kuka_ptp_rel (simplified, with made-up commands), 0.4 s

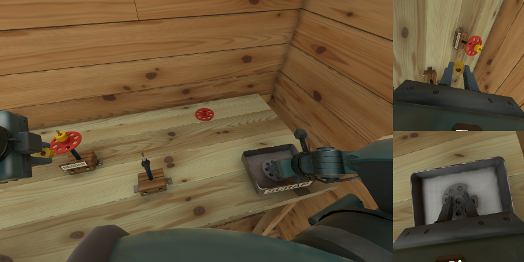R joints 81 102 -129 129 -164 38 77, 301 -427 828, 52 -11 -85, -18 -98 1, 26. L joints 79 53 -75 128 -121 85 155, 462 166 1035, 53 -8 -84, 83 -12 54, 24. Torso joints 421. Base. Head -25 46. Camera 103 -34 1351, 64 -30 -71, -42 -91 0

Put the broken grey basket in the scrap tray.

R: PTP_REL {A1 3.39, A2 0.01, A3 -4.01, A4 -0.83, A5 -1.17, A6 -0.77, A7 0.48}
R: GRIP(49.8)
L: PTP_REL {A1 -0.37, A2 0.03, A3 -0.24, A4 0.05, A5 -0.51, A6 -0.27, A7 0.11}
L: GRIP(0.4)
SET_torso({t1 3.1})
